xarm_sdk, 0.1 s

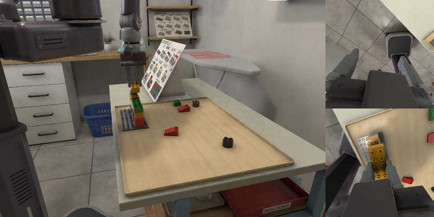R 313 -144 139, -1 -1 -100, 64 -76 0, 30. L 410 263 311, -1 0 -100, -27 -96 0, 94. Base. Camera -341 -677 362, 79 49 -37, 52 -85 -2
right.set_servo_cartesian([313.4, -144.5, 138.9, 179.9, 0.8, 40.2])
right.set_gripper_position(276)
left.set_servo_cartesian([410.4, 263.3, 311.0, 179.9, 0.4, -15.7])
left.set_gripper_position(850)
base.move(0.0, 0.0, 0.0)

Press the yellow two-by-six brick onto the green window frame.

right.set_servo_cartesian([316.6, -135.0, 128.3, 180.1, 0.4, 44.2])
right.set_gripper_position(170)
left.set_servo_cartesian([410.6, 262.9, 311.0, 179.9, 0.4, -15.7])
base.move(0.0, 0.1, 0.0)
